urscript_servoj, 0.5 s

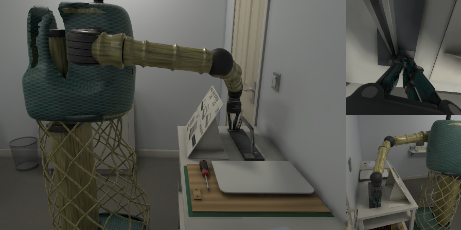R joints 85 -8 67 70 93 68 172, 702 309 29, 0 0 -100, -100 5 0, 10. Torso joints 775. Base. Camera 514 -1235 568, -10 95 -30, 99 11 1
servoj([1.4841, -0.1369, 1.1717, 1.2254, 1.6189, 1.1823, 2.9946])
rq_move(233)
set_torso([0.775])
set_base([0.000, 0.000, 0.0000])

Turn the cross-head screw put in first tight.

servoj([1.4831, -0.1369, 1.1721, 1.2305, 1.6160, 1.1810, 2.8726])
rq_move(199)
set_base([0.000, 0.000, -0.0001])
